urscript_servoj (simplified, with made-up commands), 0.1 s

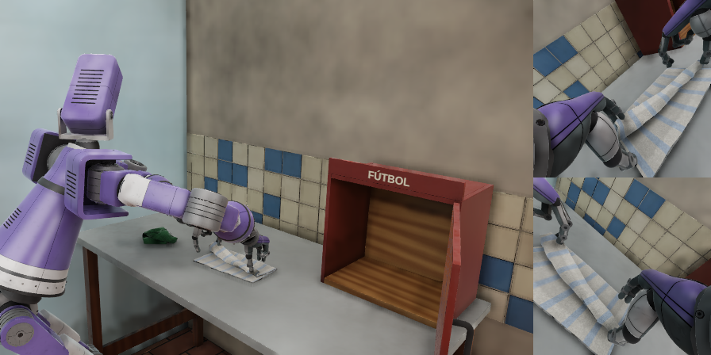R joints 111 71 -112 106 -133 23 -137, 536 -282 52, 16 6 -99, 92 35 16, 57, tips 15 11 125, 24 82 126, 6 83 125, -10 40 66. L joints 99 19 -101 110 21 -79 93, 491 -57 52, 16 -4 -99, -97 18 -17, 65, tips 15 -8 124, 23 -88 125, 6 -88 124, -10 -40 66. Torso joints 418. Base. Camera -400 -1351 695, 65 72 -23, 75 -66 3
right: servoj([1.9380, 1.2389, -1.9465, 1.8495, -2.3285, 0.3947, -2.3967])
right: rq_move(105)
right: set_thumb([0.015, 0.011, 0.125])
right: set_index([0.024, 0.082, 0.126])
right: set_middle([0.006, 0.083, 0.125])
right: set_ring([-0.010, 0.040, 0.066])
left: servoj([1.7346, 0.3326, -1.7564, 1.9237, 0.3648, -1.3804, 1.6144])
left: rq_move(83)
left: set_thumb([0.015, -0.008, 0.124])
left: set_index([0.023, -0.088, 0.125])
left: set_middle([0.006, -0.088, 0.124])
left: set_ring([-0.010, -0.040, 0.066])
set_torso([0.418])
set_base([0.000, 0.000, 0.0000])

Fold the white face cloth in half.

right: servoj([2.0606, 1.2194, -2.0324, 1.8475, -2.1606, 0.4478, -2.5038])
right: rq_move(104)
right: set_thumb([0.015, 0.011, 0.124])
right: set_index([0.024, 0.082, 0.125])
right: set_ring([-0.010, 0.040, 0.065])
left: servoj([1.7649, 0.3311, -1.7209, 1.9179, 0.4710, -1.3853, 1.5684])
left: rq_move(89)
left: set_index([0.024, -0.085, 0.125])
left: set_middle([0.007, -0.085, 0.125])
